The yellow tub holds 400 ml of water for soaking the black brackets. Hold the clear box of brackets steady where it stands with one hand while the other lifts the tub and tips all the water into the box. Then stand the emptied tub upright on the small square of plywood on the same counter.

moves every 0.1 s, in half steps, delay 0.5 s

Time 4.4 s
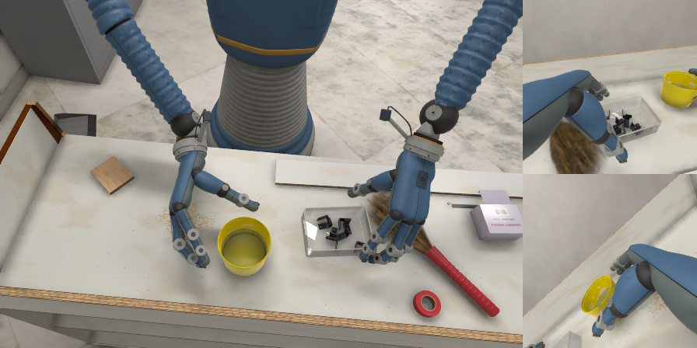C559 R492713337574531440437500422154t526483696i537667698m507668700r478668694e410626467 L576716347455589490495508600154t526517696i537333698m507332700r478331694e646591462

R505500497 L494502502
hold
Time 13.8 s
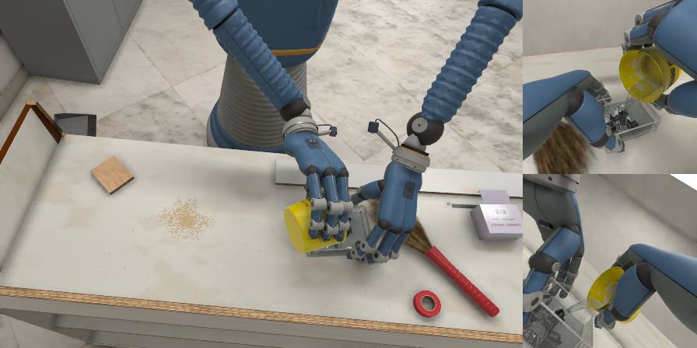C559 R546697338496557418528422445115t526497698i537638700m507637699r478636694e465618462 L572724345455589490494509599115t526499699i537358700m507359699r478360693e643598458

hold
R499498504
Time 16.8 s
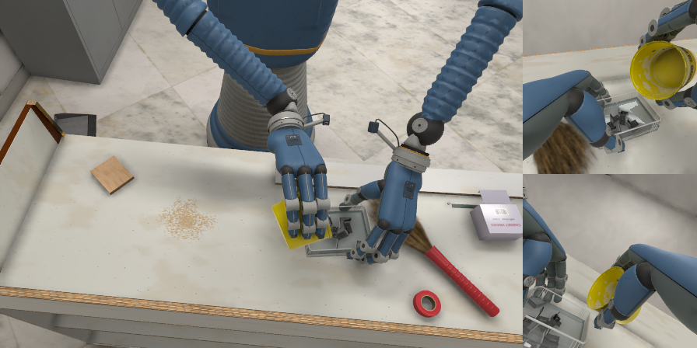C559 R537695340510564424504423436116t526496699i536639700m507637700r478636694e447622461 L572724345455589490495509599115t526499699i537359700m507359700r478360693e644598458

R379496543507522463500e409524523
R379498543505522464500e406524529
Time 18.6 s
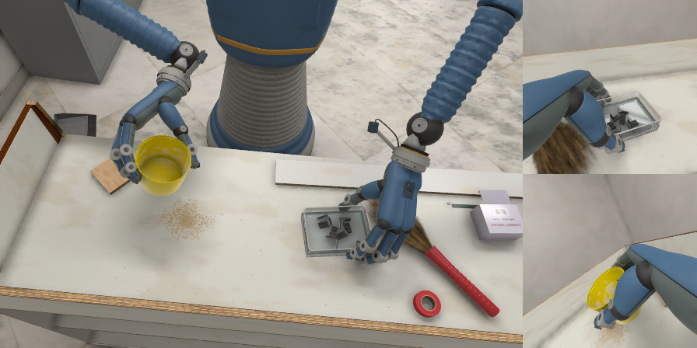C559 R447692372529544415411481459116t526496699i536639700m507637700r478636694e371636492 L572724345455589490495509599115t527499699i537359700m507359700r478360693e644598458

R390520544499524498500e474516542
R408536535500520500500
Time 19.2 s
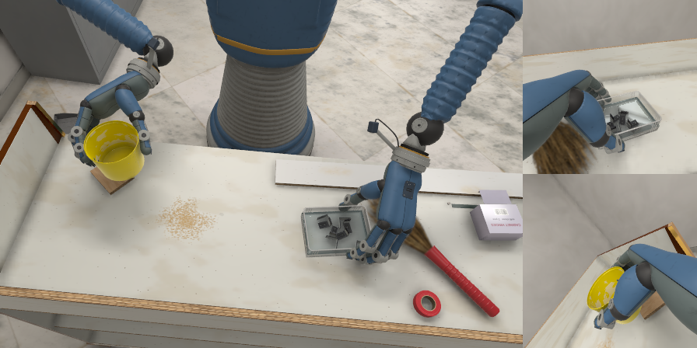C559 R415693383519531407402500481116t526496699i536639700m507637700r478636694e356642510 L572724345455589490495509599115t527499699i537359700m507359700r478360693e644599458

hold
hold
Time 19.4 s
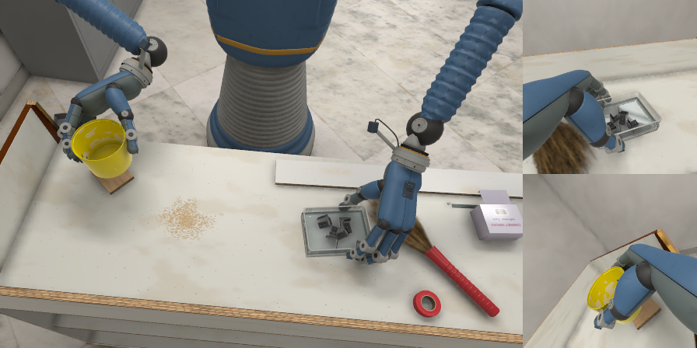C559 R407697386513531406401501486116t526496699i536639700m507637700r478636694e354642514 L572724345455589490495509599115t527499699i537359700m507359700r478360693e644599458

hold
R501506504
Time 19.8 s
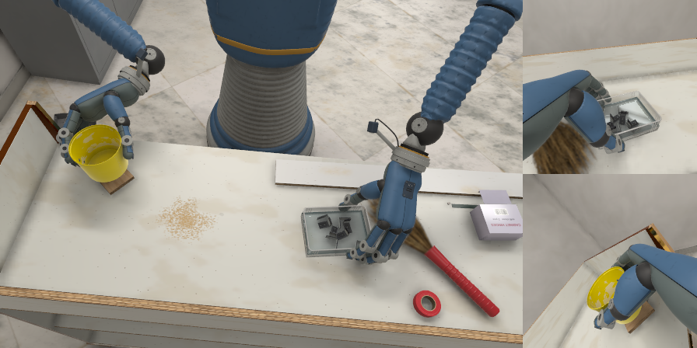C559 R404704387512530405401501488116t526496699i536639700m507637700r478636694e353645516 L572724345455589490494509599115t527499699i537359700m507359700r478360693e644599458

R502540506
R502538506
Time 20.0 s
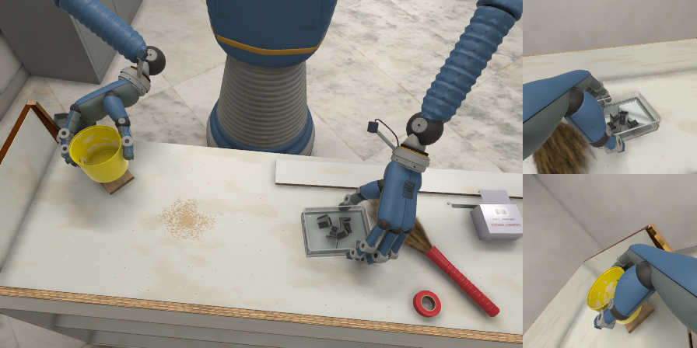C559 R404704387511531405401501488116t526496699i536639700m507637700r478636694e354646515 L572724345455589490494509599115t527499699i537359700m507359700r478360693e644598458

R500532506
R500520506
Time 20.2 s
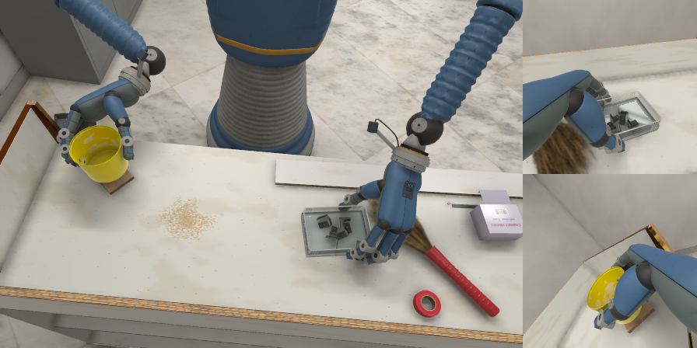C559 R404705387511531406401501488116t526496699i536639700m507637700r478636694e354646515 L572724345455589490494509599115t527499699i537359700m507359700r478360693e644598458

R501512504
hold
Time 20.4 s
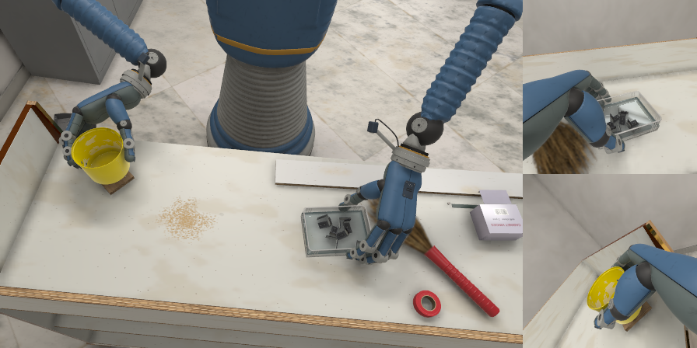C559 R404708388511531406401501488116t526496699i536639700m507637700r478636694e354647515 L572724345455589490494509599115t527499699i537359700m507359700r478360693e644599458

hold
hold
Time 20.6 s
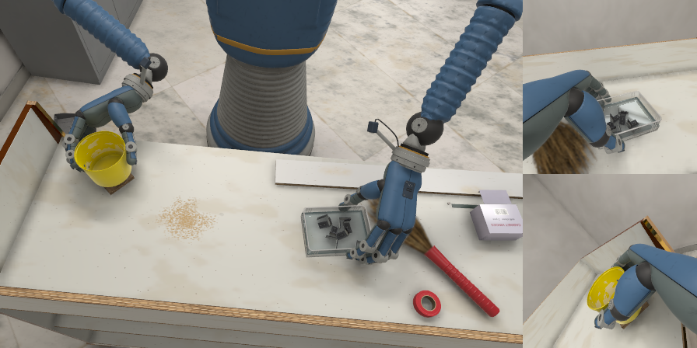C559 R404712388511531405401500488115t526496698i536638700m507637700r478636694e355649514 L572724345455589490494509599115t527499699i537359700m507359700r478360693e644598458

R501498502501500502500t500514502i500489500m500494499r500497500 Lr500503500
Rt500505501i500496500m500498500r500499500 Lt500486502i500504502m500499500r500497501
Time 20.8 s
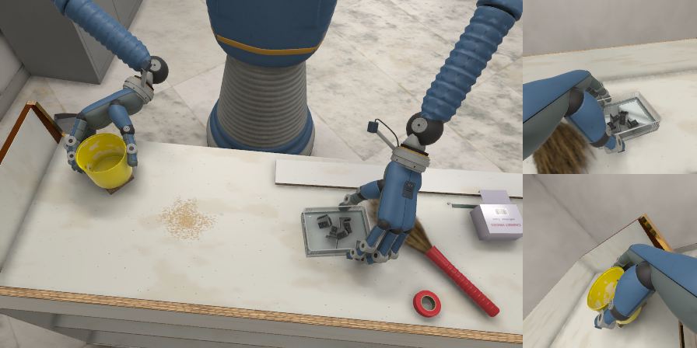C559 R404714388511530405401500488115t526496698i536638700m507637700r478636694e356650514 L572724345455589490494509599115t527499699i537359700m507359700r478360693e644598458

Rt500499500i500501500m500501500r500501500 Lt500504501i500487502m500485500r500482502
R501498502t499498500i500502500m500502500r500502500 Lt501511500i500481500m500476500r500476501
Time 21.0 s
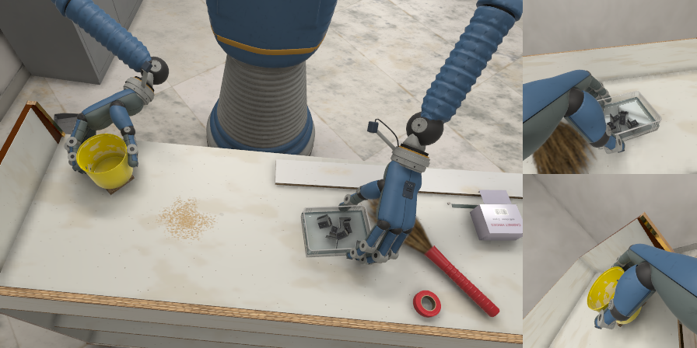C559 R404715388511531405401500488115t526496698i536638700m507637700r478636694e356650513 L572724345455589490494509599115t527499699i537359700m507359700r478360693e644599458

Rt499498500i500503500m500503500r500503500 L501496502t501517497i500484498m500477499r500479499
Rt500498501i500504500m500504500r500504500 Lt500515496i500488497m500488499r500488498
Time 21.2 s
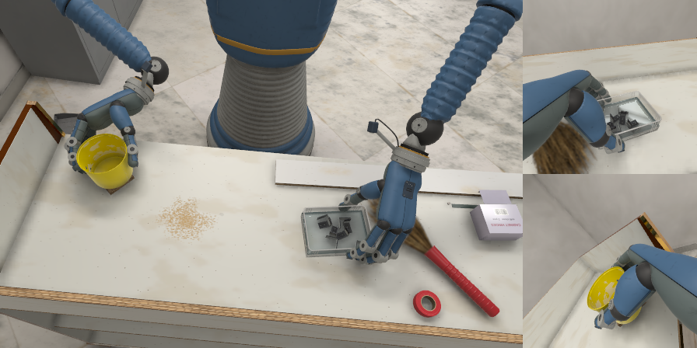C559 R404715388511531406401500488116t526496698i536638700m507637700r478636694e356650513 L572724345455589490494509599115t527499699i537359700m507359700r478360693e644599458

Rt500490498i500517500m500520499r500518500 Lt499508498i500492498m500496500r500495499
Rt501489497i500524498m500527499r500524500
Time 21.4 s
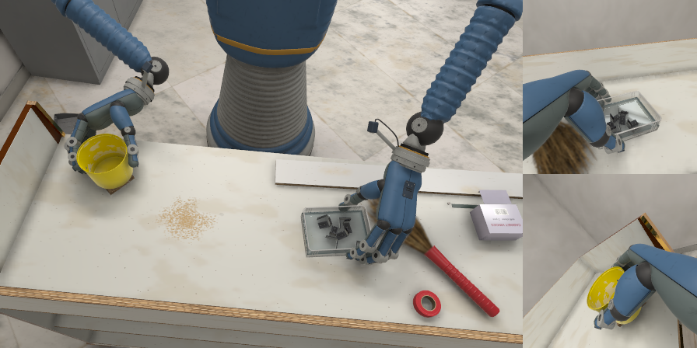C559 R404715388511531406401500488117t526495698i536639700m507638700r478636694e356650513 L572724345455589490494509599116t526499699i537357701m507357700r478358694e644599458

Rt501492498 Li500499500
Rt501498500i501508499r500512499
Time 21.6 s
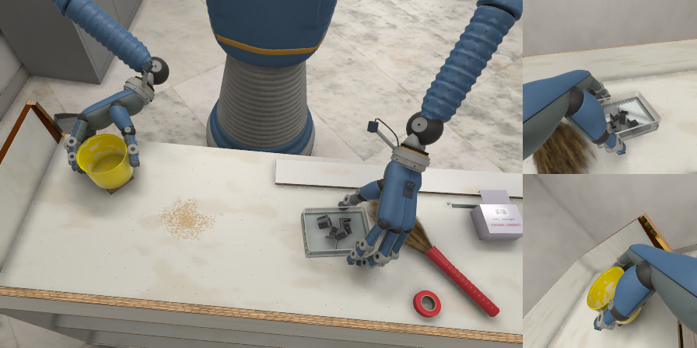C559 R404715388511531406401500488122t526493698i536641700m507639700r478637694e356650513 L572724345455589490494509599140t527507699i537342701m507340700r478339695e644599458

Rr500507500
hold
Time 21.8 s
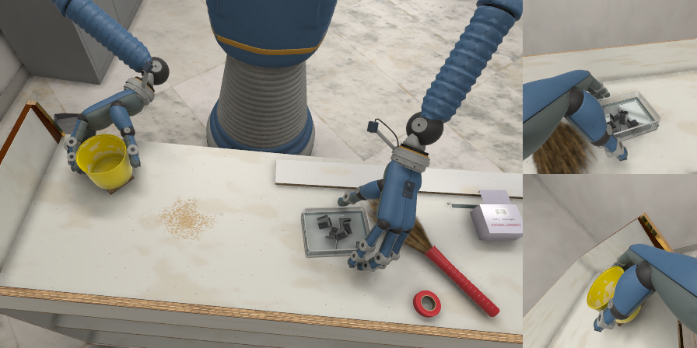C559 R404715388511531406401500488127t526490698i536644700m507643700r478641694e356650513 L571724345455589490494509599154t527516696i537335699m507333699r478332694e644598458

hold
hold
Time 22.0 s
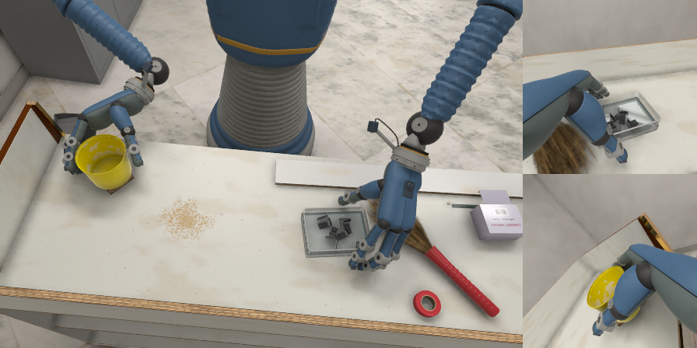C559 R404715388511531406401500488154t526482696i536663699m507663700r478659694e356650513 L572723345455589490494509599154t526518696i537332698m507332700r478331694e644598458

hold
hold
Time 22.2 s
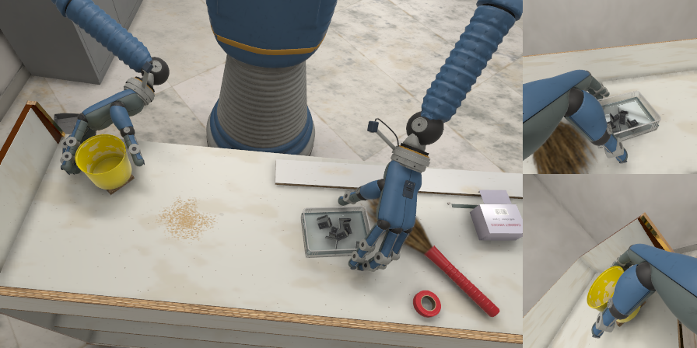C559 R404715388511531406401500488154t527482696i537667698m507668699r478666694e356650513 L572723345455589490494509599154t526518696i537333698m507332700r478331694e644598458

hold
hold
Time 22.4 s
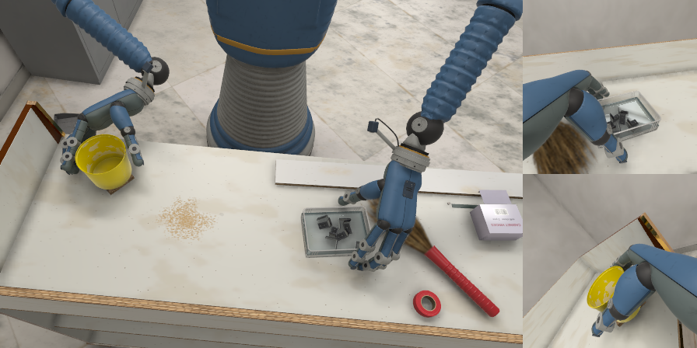C559 R404715388511531406401500488154t527482696i537667698m507668699r478669694e356650513 L572724345455589490494509599154t526518696i537333698m507332700r478331694e644598458

hold
hold
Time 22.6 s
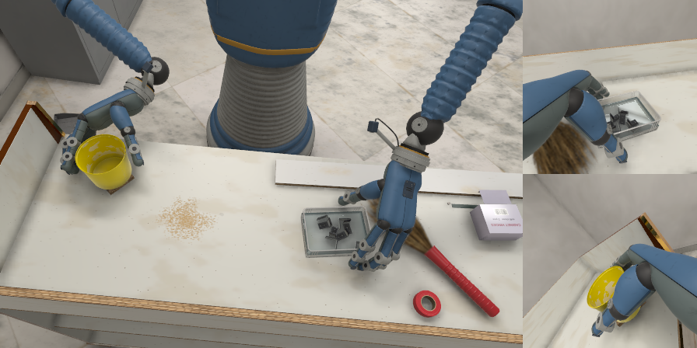C559 R404715388511531406401500488154t527482696i537667698m507668699r478669694e356650513 L572724345455589490494509599154t526518696i537333698m507332700r478331694e644598458

hold
R499498504
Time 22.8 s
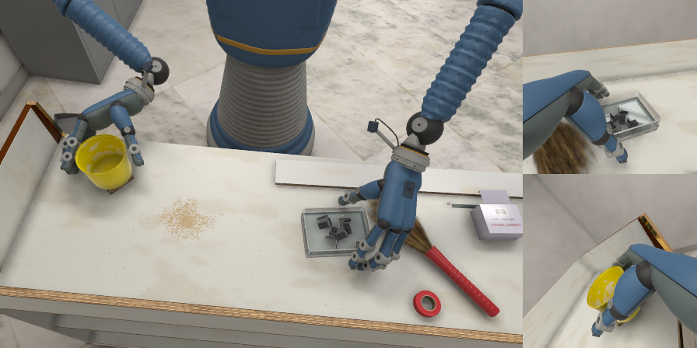C559 R404715388511531406401500488154t527482696i537667698m507668699r478669694e356650513 L572724345455589490494509599154t526518696i537333698m507332700r478331694e644598458

R500496506 L503494503
R500494515e499508504 L505488503
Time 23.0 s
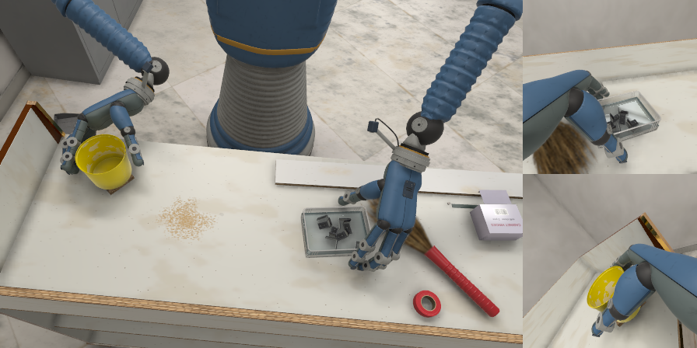C559 R404715388511531406401500488154t527482696i537667698m507668699r478669694e356650513 L572724345455589490494509599154t526518696i537333698m507332700r478331694e644598458

R498492523 L509480504
R495488543 L514468507
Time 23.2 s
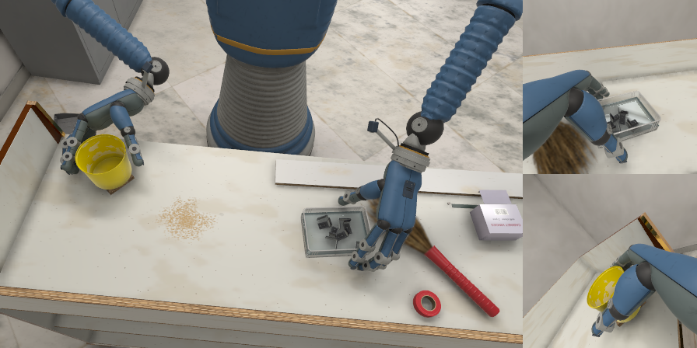C559 R404715388511531406401500488154t527482696i537667698m507668699r478669694e356650513 L572723345455589490494509599154t526518696i537333698m507332700r478331694e644598458

R493484560 L521456509
R490476579 L528440511
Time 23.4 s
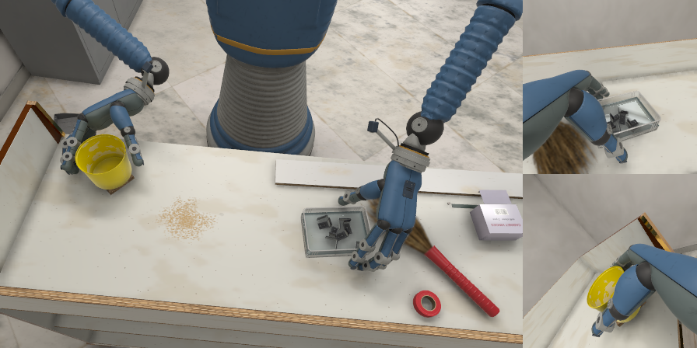C559 R404715388511531406401500488154t527482696i537667698m507668699r478669694e356650513 L572724345455589490494509599154t526518696i537333698m507332700r478331694e644598458

R490466594 L536430517
R486450603 L541420528
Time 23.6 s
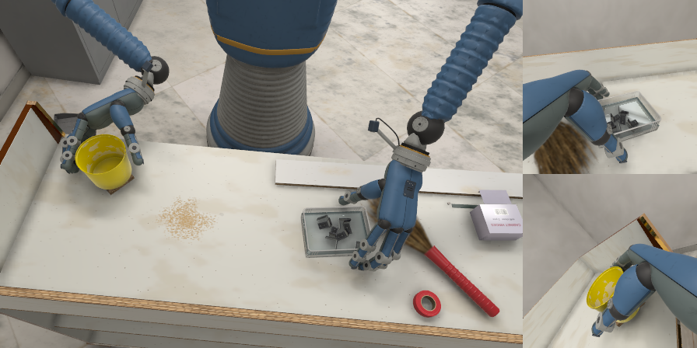C559 R404715389511531406401500488154t527482696i537667698m507668699r478669694e356650514 L572723345455589490494509599154t526518696i537333698m507332700r478331694e644598458

R486434603e462476574 L545416537
R489420590e464472574 L543420544
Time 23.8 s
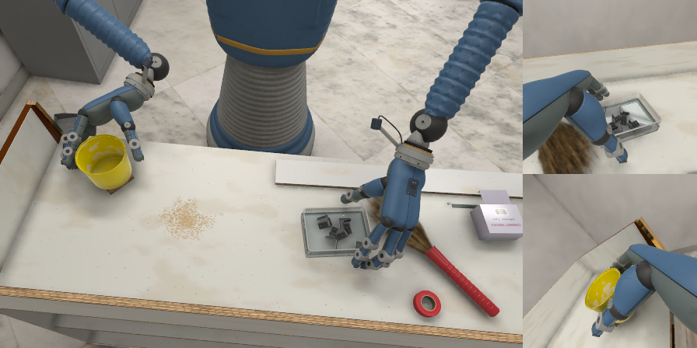C559 R403714393511531406401500488154t527482696i537667699m507668699r478669694e354650516 L573720346455589490494509599154t526518696i537333698m507332700r478331694e645596459

R493418572e472472564 L537432544
R497430549 L526452536
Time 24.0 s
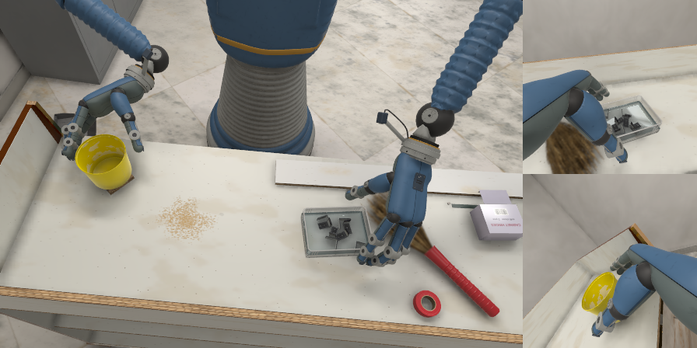C559 R403712400511531406401500488154t527482696i537667699m507668699r478669694e352649520 L576715346455589489494509599154t526518696i537333698m507332700r478331694e646593461

R498448530 L517468526
R497470513 L510484516
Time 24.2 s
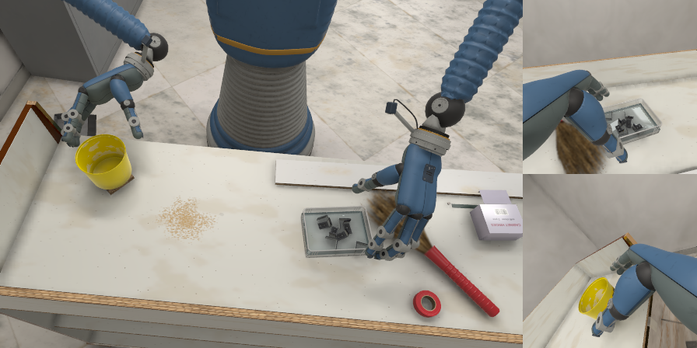C559 R401708410511532406401500488154t527482696i537667699m507668699r478669694e348647526 L579708349455589489494510599154t526518696i537333698m507332700r478331694e648588465

hold
R501494502
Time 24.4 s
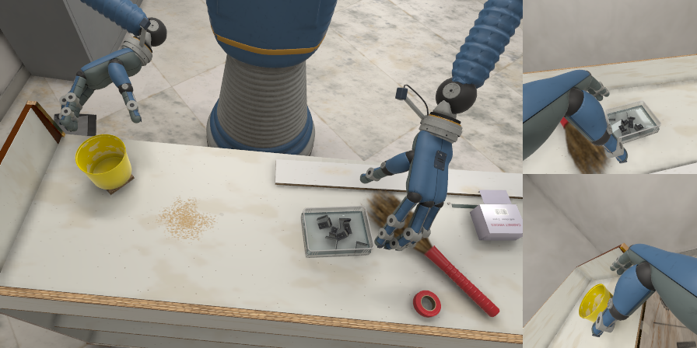C559 R400701418511532406401500488154t527482696i537667699m507668699r478669694e345644533 L583701353455588488494510599154t526518696i537333698m507332700r478331694e651581470

hold
hold
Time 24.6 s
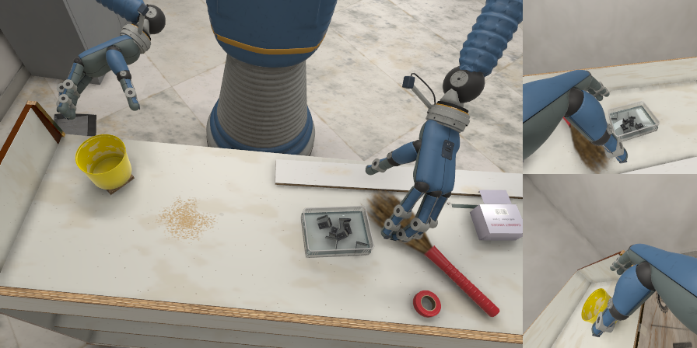C559 R400695422511532406401500488154t527482696i537667699m507668699r478669694e342642539 L586697356455588488494510599154t526518696i537333698m507332700r478331694e653577474

hold
L501496502
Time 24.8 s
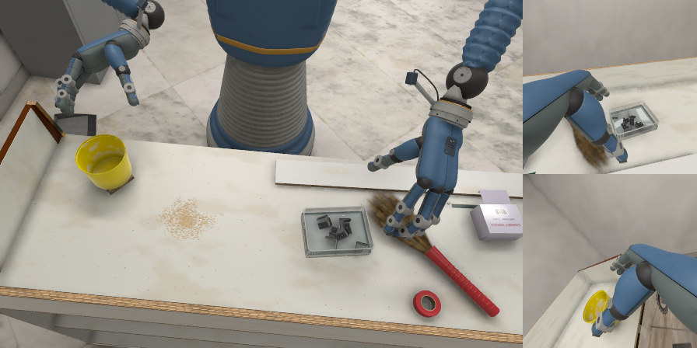C559 R400693423511532406401500488154t527482696i537667699m507668699r478669694e342640541 L586696357455589489494509599154t526518696i537333698m507332700r478331694e654575476

R502498501 L503496503
hold
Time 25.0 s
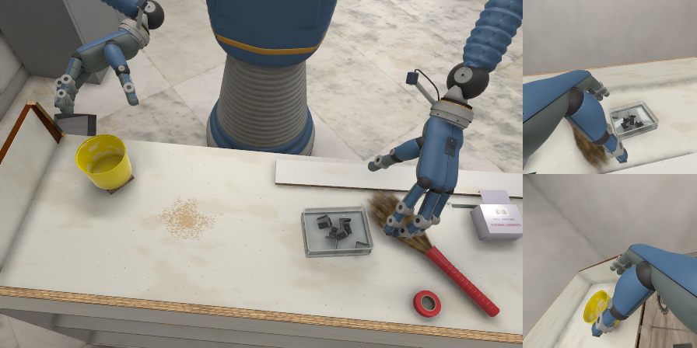C559 R400692423511531406401500488154t527482696i537667699m507668699r478669694e341640541 L586696357455589489494509599154t526518696i537333698m507332700r478331694e654575476

hold
hold
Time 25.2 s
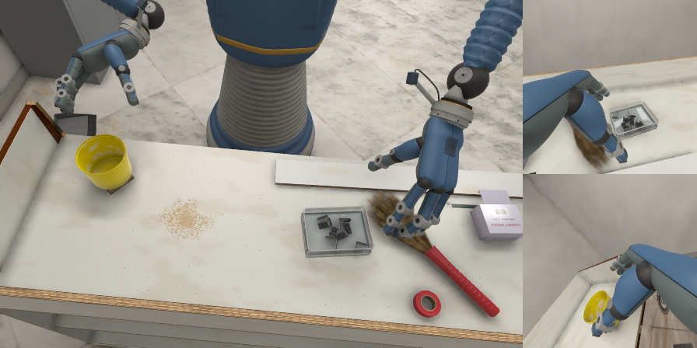C559 R400692423511531406401500488154t527482696i537667699m507668699r478669694e341640541 L586696357455589490494509599154t526518696i537333698m507332700r478331694e653574476

hold
hold
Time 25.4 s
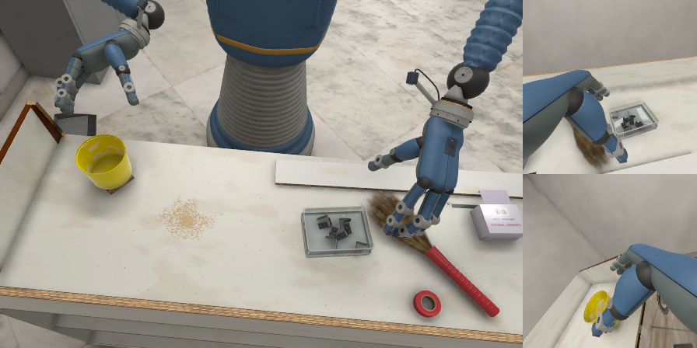C559 R400692423511531406401500488154t527482696i537667699m507668699r478669694e341640541 L586696357455589490494509599154t526518696i537333698m507332700r478331694e653574476

hold
hold
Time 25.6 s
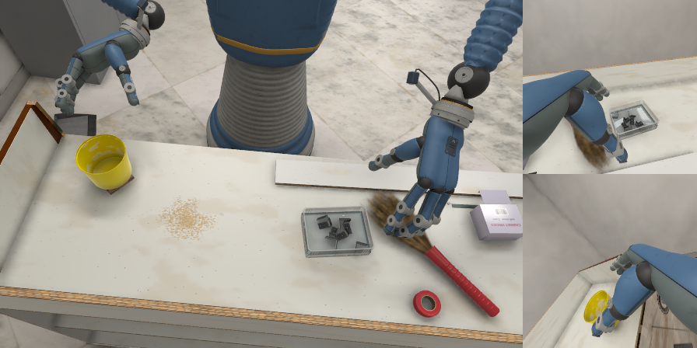C559 R400692423511531406401500488154t527482696i537667699m507668699r478669694e342640541 L587696357455589490494509599154t526518696i537333698m507332700r478331694e653574476

hold
hold
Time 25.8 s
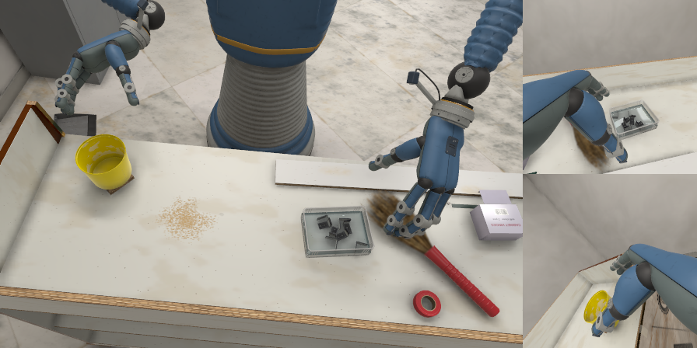C559 R400692423511531406401500488154t527482696i537667699m507668699r478669694e342640540 L587696357455589490494509599154t526518696i537333698m507332700r478331694e654574476

hold
hold
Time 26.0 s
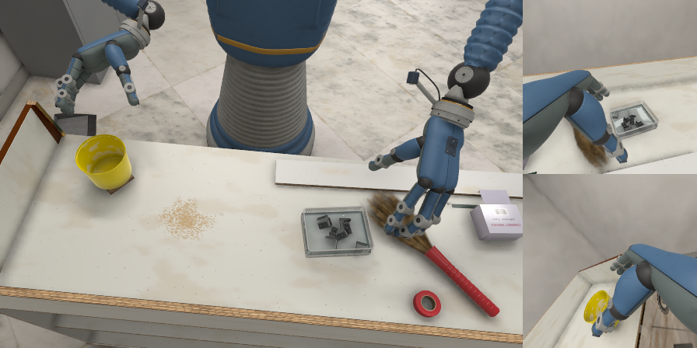C559 R400692423511531406401500488154t527482696i537667699m507668699r478669694e342640540 L587696357455589490494509599154t526518696i537333698m507332700r478331694e654574476

hold
hold
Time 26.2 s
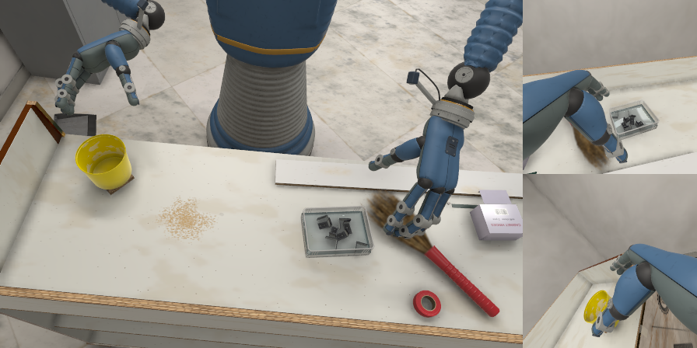C559 R400692423511531406401500488154t527482696i537667699m507668699r478669694e342640540 L587696357455589490494509599154t526518696i537333698m507332700r478331694e654574476

hold
hold
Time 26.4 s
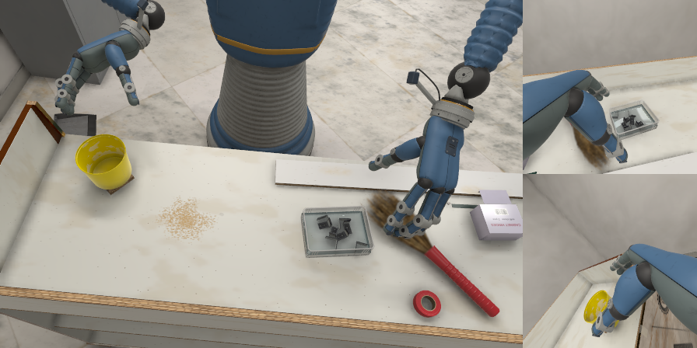C559 R400692423511531406401500488154t527482696i537667699m507668699r478669694e342640540 L587696357455589490494509599154t526518696i537333698m507332700r478331694e654574476

hold
hold
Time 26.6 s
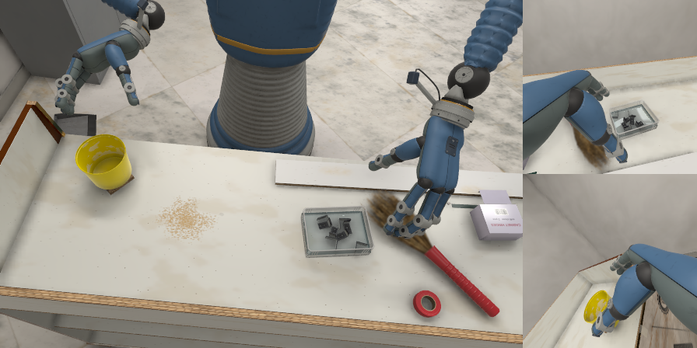C559 R400692423511531406401500488154t527482696i537667699m507668699r478669694e342640540 L587696357455589490494509599154t526518696i537333698m507332700r478331694e654574476

hold
hold
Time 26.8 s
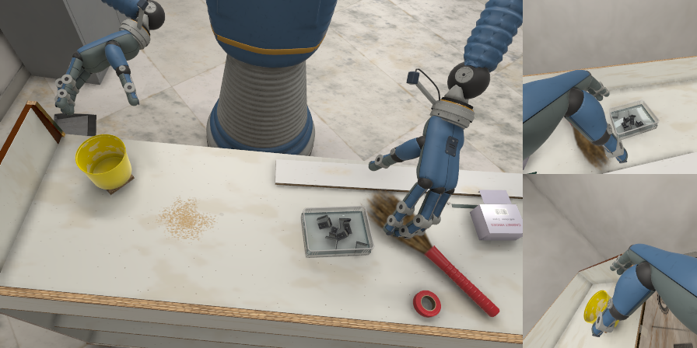C559 R400692423511531406401500488154t527482696i537667699m507668699r478669694e342640540 L587696357455589490494509599154t526518696i537333698m507332700r478331694e654574476

hold
hold
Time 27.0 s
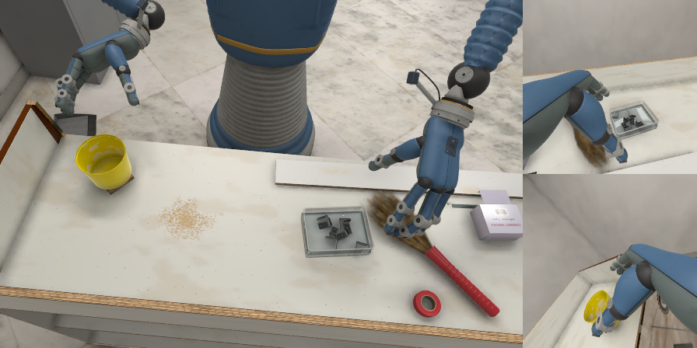C559 R400692423511531406401500488154t527482696i537667699m507668699r478669694e342640540 L587696357455589490494509599154t526518696i537333698m507332700r478331694e654574476

hold
hold
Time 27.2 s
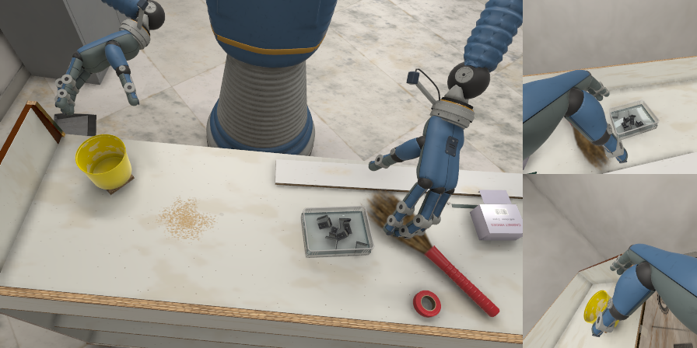C559 R400692423511531406401500488154t527482696i537667699m507668699r478669694e342640540 L587696357455589490494509599154t526518696i537333698m507332700r478331694e654574476

hold
hold
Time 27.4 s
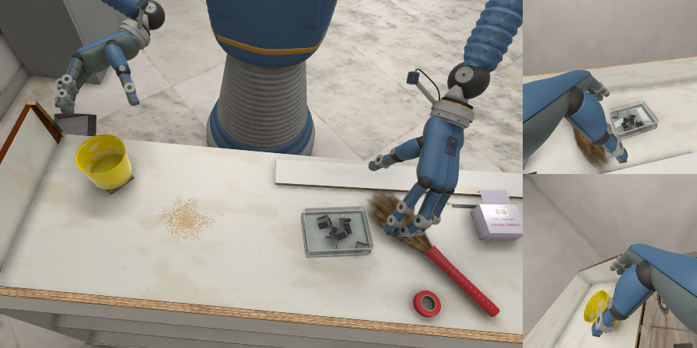C559 R400692423511531406401500488154t527482696i537667699m507668699r478669694e342640540 L587696357455589490494509599154t526518696i537333698m507332700r478331694e654574476

hold
hold
